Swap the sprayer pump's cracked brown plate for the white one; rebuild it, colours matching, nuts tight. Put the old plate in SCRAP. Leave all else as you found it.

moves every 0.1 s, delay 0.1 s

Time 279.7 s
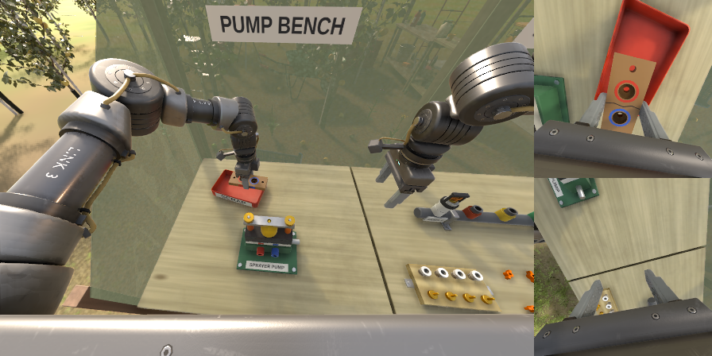C550 R582602321500600500512500599074e633515292 L480642364500600500524500597056e438543330 E500550

L485516510501508500500
L492509505501505500500
hold
hold
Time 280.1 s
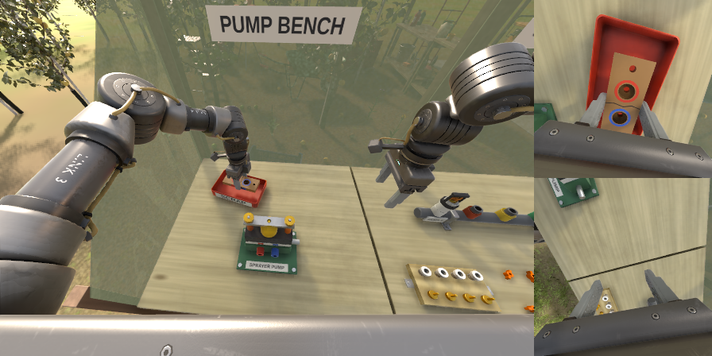C550 R582602321500600500512500599074e633515292 L474649368500600500533500595056e436546331 E500550

hold
hold
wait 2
L500508499499501500500
L501517498e500520502
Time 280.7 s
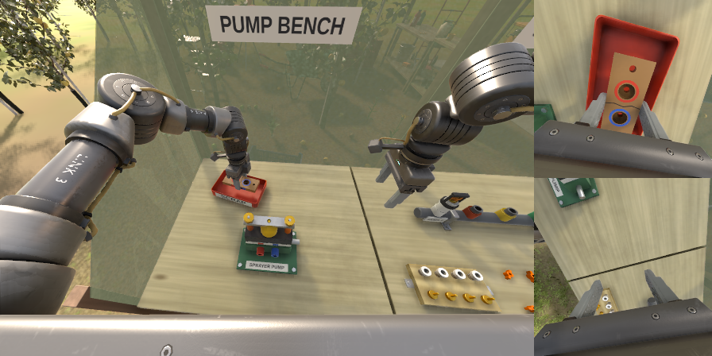C550 R582602321500600500512500599074e633515292 L474649368500600500533500594056e436547331 E500550

L501524498e501526502
L500525499e503522500
L500521500e505516500
L500515499e503512500
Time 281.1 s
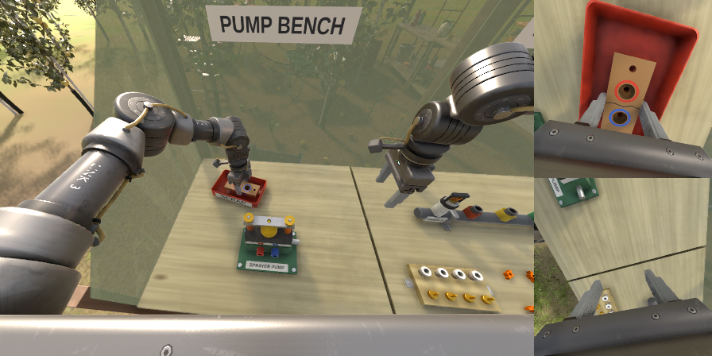C550 R582602321500600500512500599074e633515292 L475660367500600499533501594056e438556331 E500550

L500507500e502506500
L499502500e500501500
Le500500500
hold
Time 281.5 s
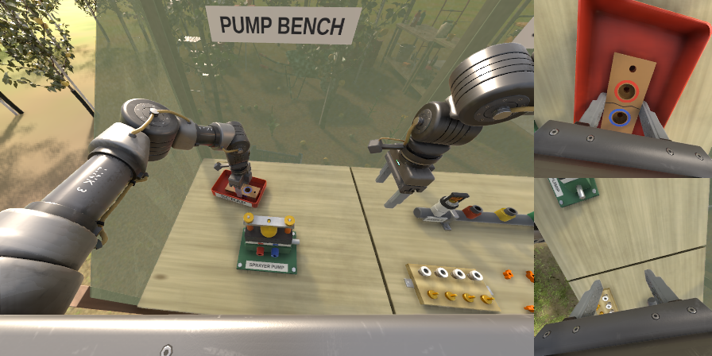C550 R582602321500600501512499599074e633515292 L475661367500600500533500594056e438558331 E500550

hold
L500501500500500500514
hold
hold
hold
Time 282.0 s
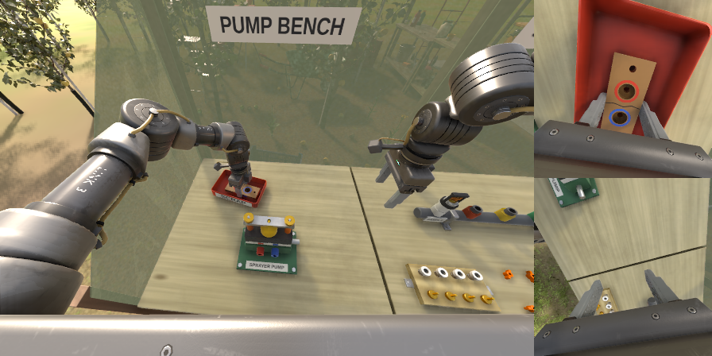C550 R582602321500600501512499599074e633515292 L475661367500600500533500594067e438558331 E500550

hold
hold
L500495500
L500487500
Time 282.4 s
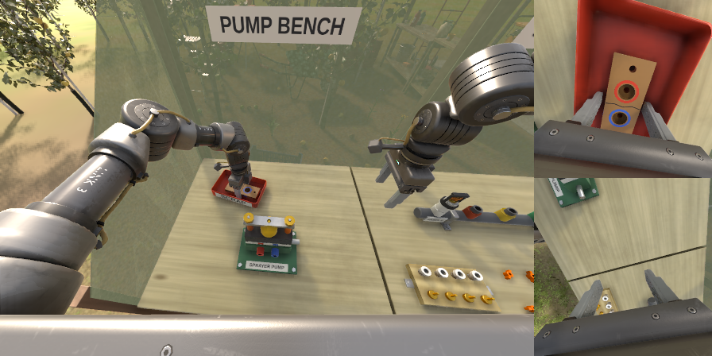C550 R582602321500600500512500599074e633515292 L475662367500600500533500594070e438558331 E500550

L500475499
L500464496
L501455492
L503451485
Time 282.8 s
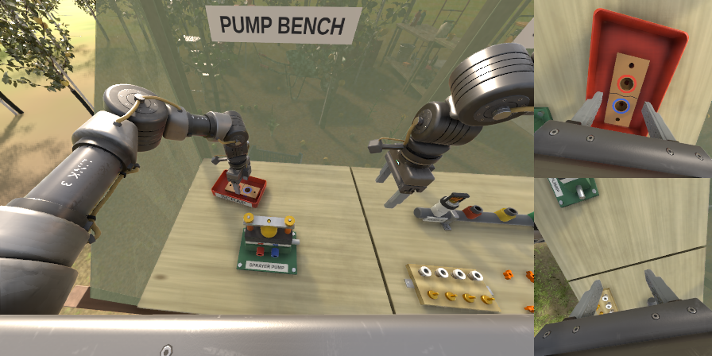C550 R582602321500600500512500599074e633515292 L475647366500600500533500594070e434547331 E500550

L504452480
L504456477
L503465479
L502474484
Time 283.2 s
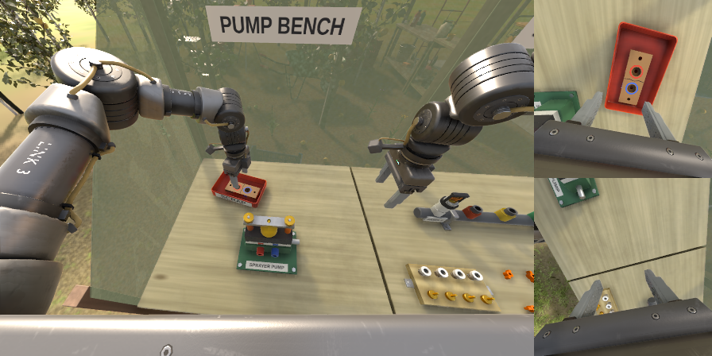C550 R582602321500600500512500599074e633515292 L476630358500600500533500594070e428534329 E500550

L502484490
L501493496
hold
L500500500
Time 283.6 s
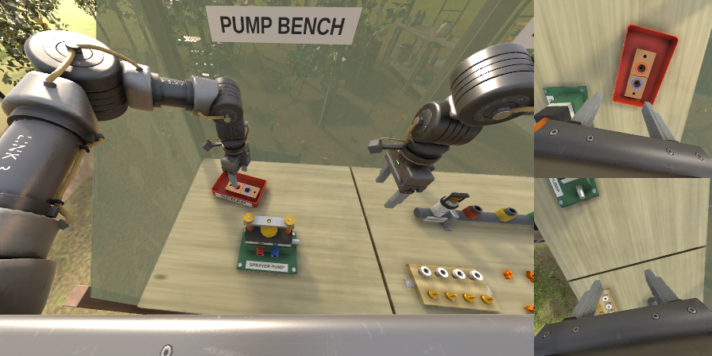C550 R582602321500600500512500599074e633515292 L477625355500600500533500594070e428531328 E500550

hold
hold
hold
hold
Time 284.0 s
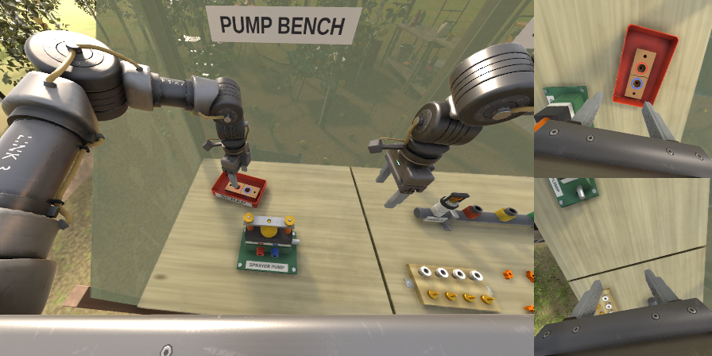C550 R582602321500600500512500599074e633515292 L477625355500600500533500594070e428531328 E500550

hold
hold
hold
hold
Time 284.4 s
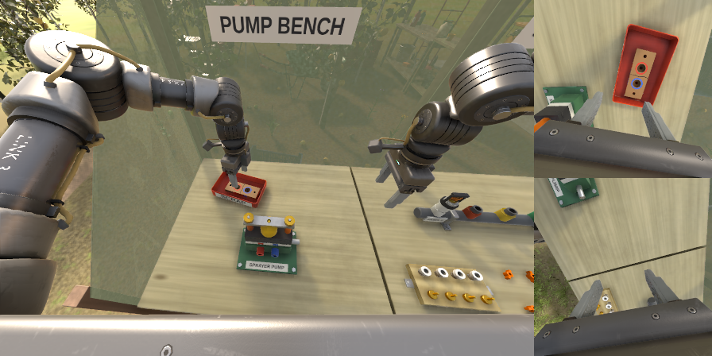C550 R582602321500600500512500599074e633515292 L477625355500600500533500594070e428531328 E500550

done
